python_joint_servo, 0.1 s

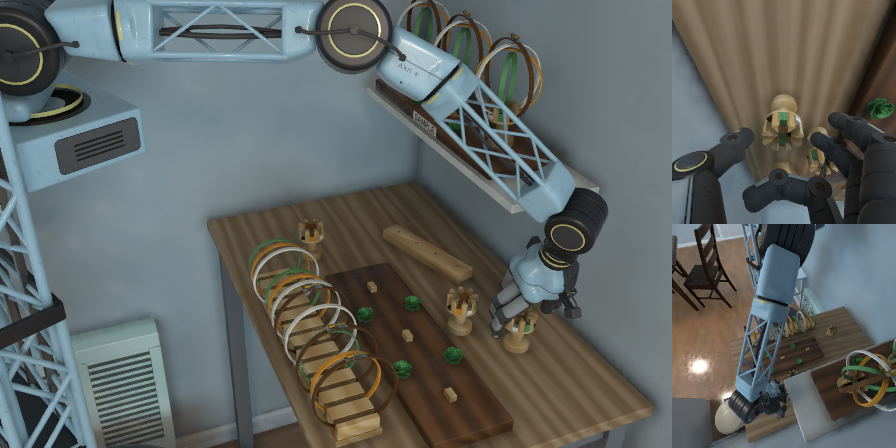R joints 41 85 -23 50 -130 -64 -47, 661 -576 95, 18 33 -93, -88 47 0, 76, tips 0 -53 176, 30 66 178, 0 46 178, -30 -25 119. Torso joints 780. Base. Camera -367 -1114 949, 60 61 -51, 71 -70 0
arm.servo_j([0.714, 1.482, -0.396, 0.881, -2.264, -1.116, -0.825])
arm.gripper.move(0.076)
arm.move_thumb(0.000, -0.053, 0.176)
arm.move_index(0.030, 0.066, 0.178)
arm.move_middle(0.000, 0.046, 0.178)
arm.move_ring(-0.030, -0.025, 0.119)
torso.move(0.780)
base.move(0.000, 0.000, 0.000)

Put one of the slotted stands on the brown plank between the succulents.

arm.servo_j([0.712, 1.505, -0.395, 0.864, -2.257, -1.106, -0.824])
